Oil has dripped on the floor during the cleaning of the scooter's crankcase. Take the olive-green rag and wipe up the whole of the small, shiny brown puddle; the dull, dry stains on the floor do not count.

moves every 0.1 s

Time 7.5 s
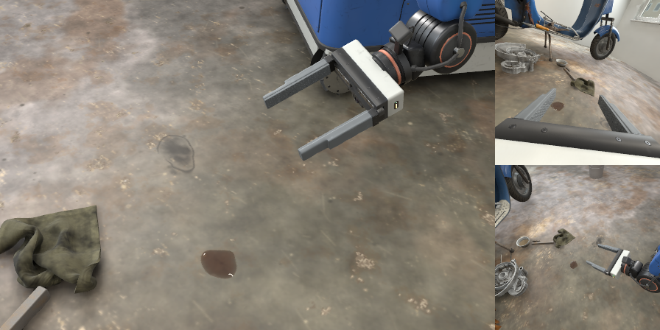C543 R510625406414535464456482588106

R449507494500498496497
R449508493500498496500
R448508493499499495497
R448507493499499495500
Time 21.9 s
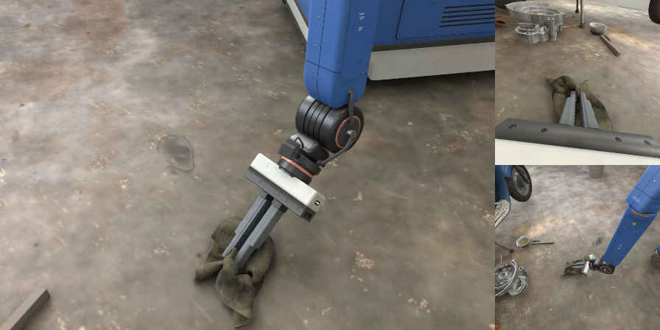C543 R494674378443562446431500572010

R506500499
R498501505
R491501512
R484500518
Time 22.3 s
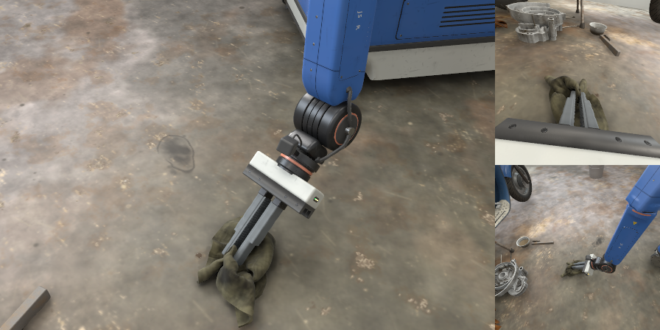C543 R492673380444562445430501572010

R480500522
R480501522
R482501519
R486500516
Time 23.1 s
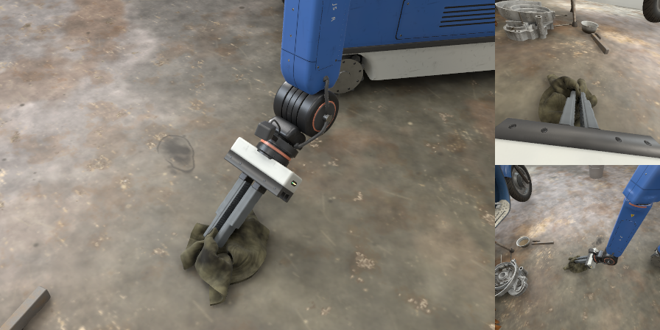C543 R485674388443561445431500572010

R522500486
R524500483
R523501483
R520501486
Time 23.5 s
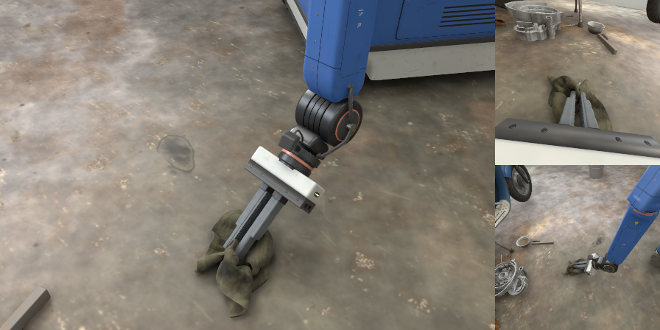C543 R494674382443561446431500572010

R515500491
R508501496
R500501503
R493500510
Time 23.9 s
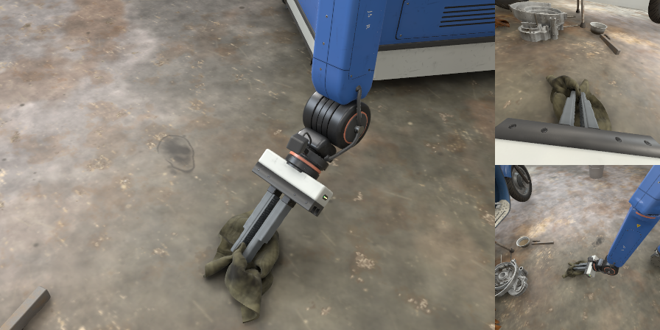C543 R496674381443561445430500572010

R486501517
R481501521
R479501522
R481500520
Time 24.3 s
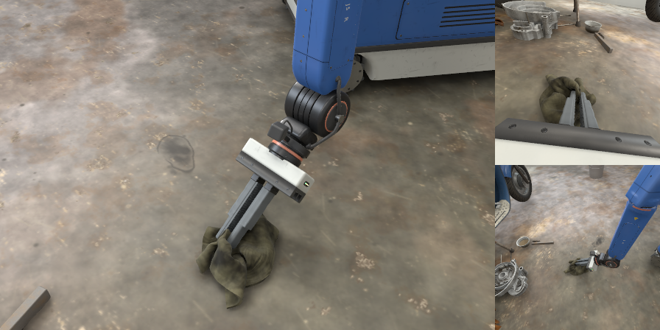C543 R489674389444562445430501572011

R485500517
R490501512
R494501507
hold
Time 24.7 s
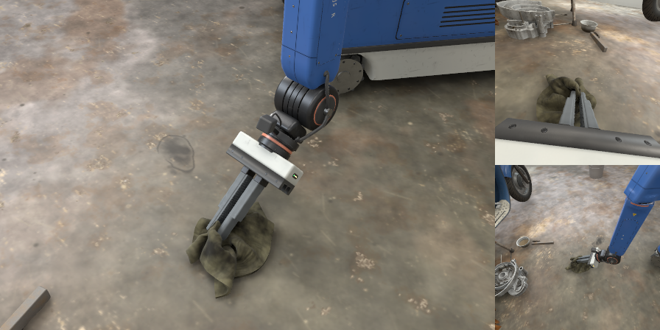C543 R485674393444562445430501572011

hold
hold
hold
R497490501
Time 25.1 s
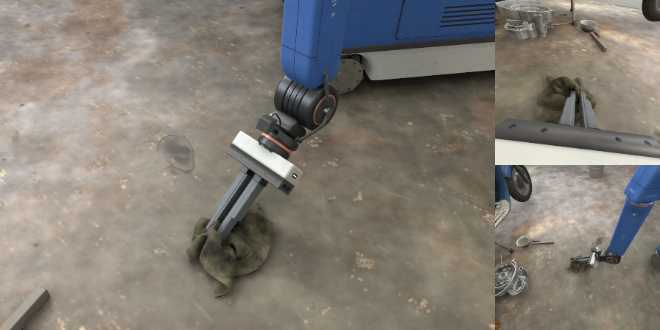C543 R485673393444562445430501572010

R495478501501501500500
R492463499
R489454499
R480452499500502500500
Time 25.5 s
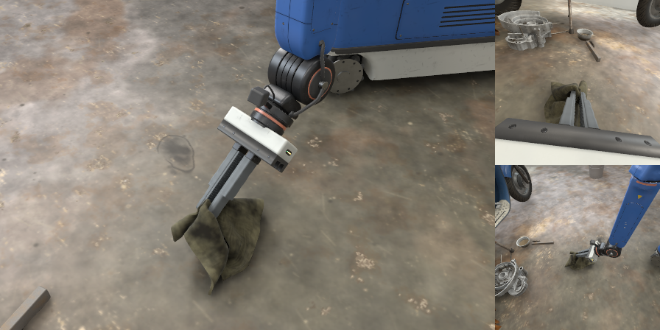C543 R481658393443562446431500573010

R471457499500503501500
R460469498500503501500
R452481498500503501500
R448490498499503501500
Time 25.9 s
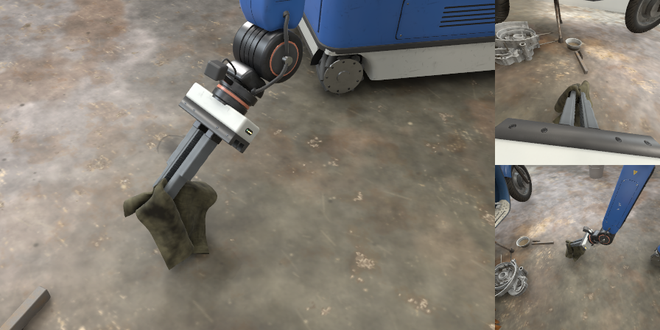C543 R462647392440562449435500576010

R447495498499504501500
R447497498499504501500
R447496497499504501500
R447497497500504501500
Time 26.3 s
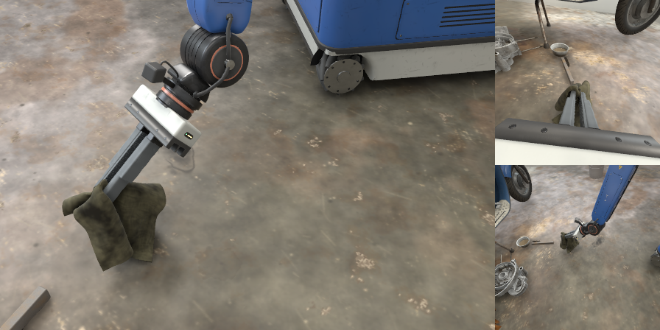C543 R439646390437561452439500579010

R448498498500504501500
R450502499499504501500
R453508498499504501500
R462520499499503501500
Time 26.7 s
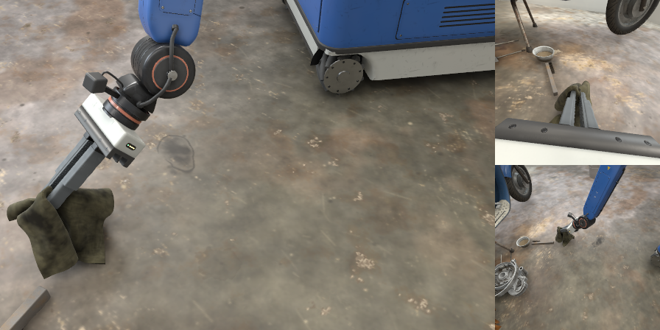C543 R418650389434560455443500582010

R471528499499502501500
R482533500
R490534500500502501500
R496529500
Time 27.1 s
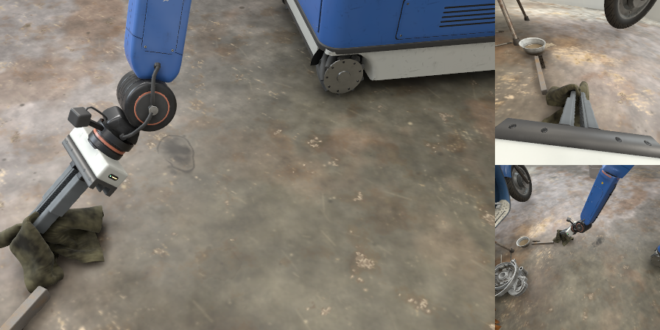C543 R410666389433560456445500584010

R499520500
R499509501
hold
hold
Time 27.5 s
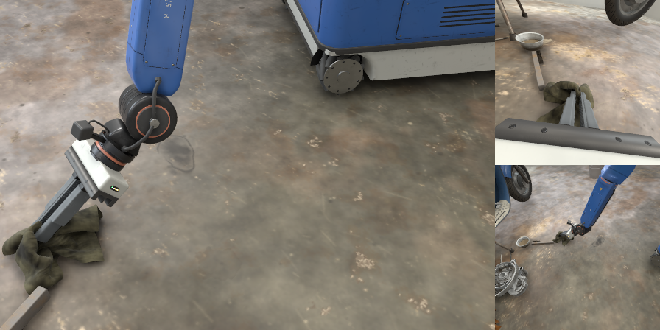C543 R410670389433559456445500584010

hold
hold
hold
R500497500500500500540
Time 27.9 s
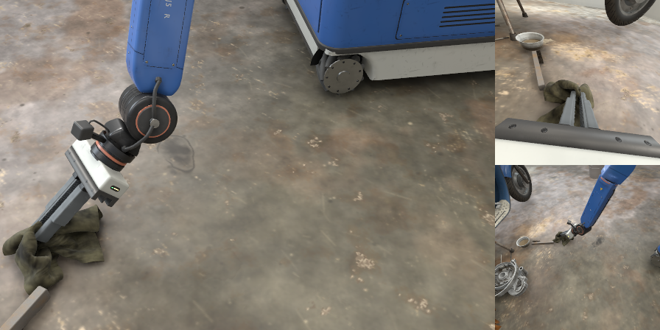C543 R410670389433559456445500584010

R500497500500500500540
R500498500500501500540
R500498500500501500540
R500497500500500500540
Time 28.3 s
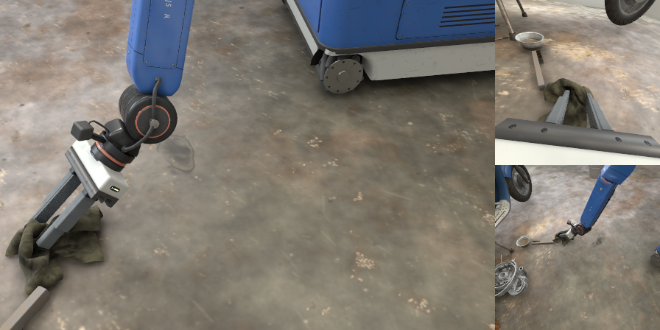C543 R410670389433560456445500584050

R500497500500500500515
hold
hold
hold
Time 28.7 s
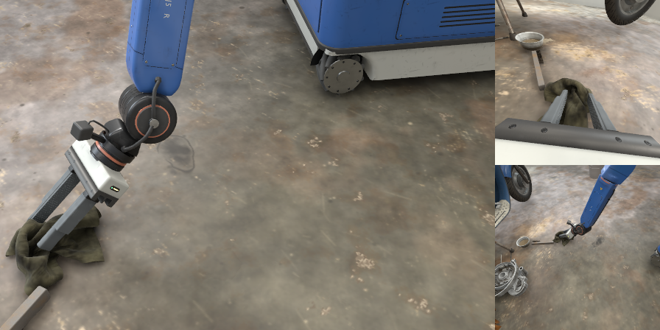C543 R410670389433560456445500584054

hold
R501496501499500500504
R505487503
R509476506500500500510
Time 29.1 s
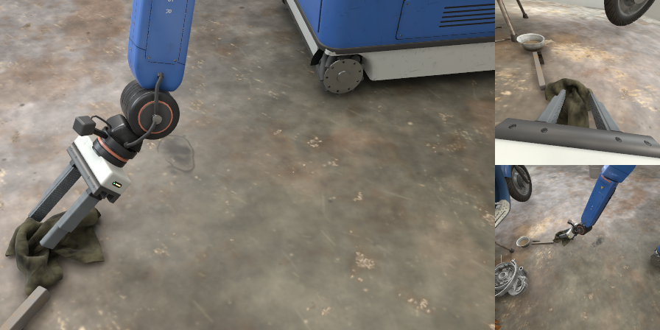C543 R411667390433559456445500584069

R515463509
R519457513500500500509
R520453513
R519455512500500500504
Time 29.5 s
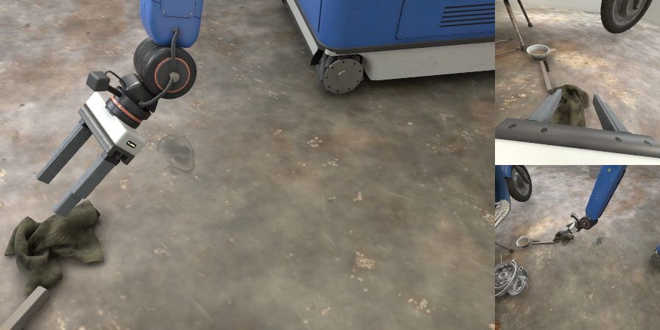C543 R419649395433559456445500584082

R516463509
R511474507
R506486504
hold
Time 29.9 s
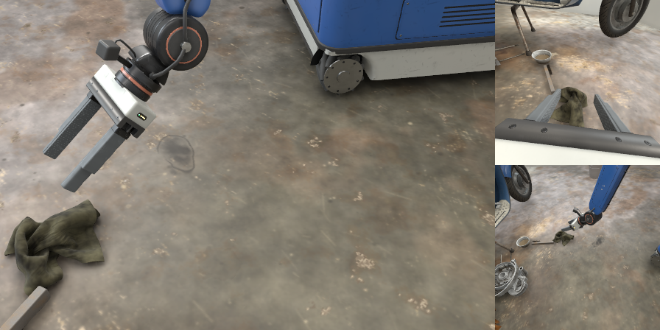C543 R424640398433559456445500584082

hold
hold
hold
hold
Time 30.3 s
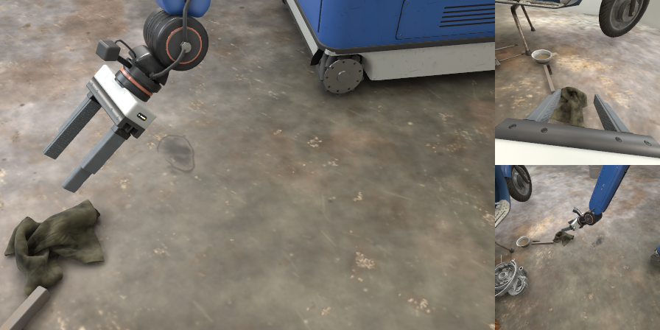C543 R424640398433559456445500584082

hold
hold
hold
hold
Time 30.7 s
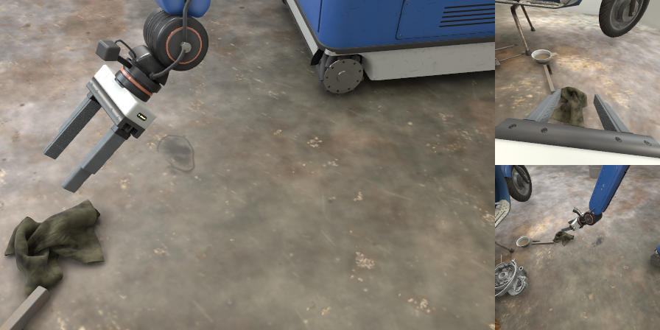C543 R424640398433559456445500584082

hold
hold
hold
hold
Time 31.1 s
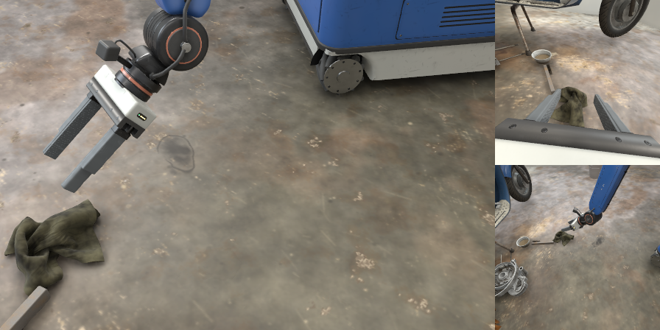C543 R424640398433559456445500584082

hold
hold
hold
hold
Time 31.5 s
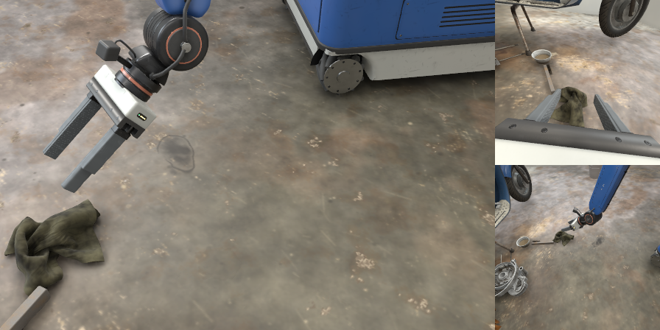C543 R424640398433559456445500584082

done
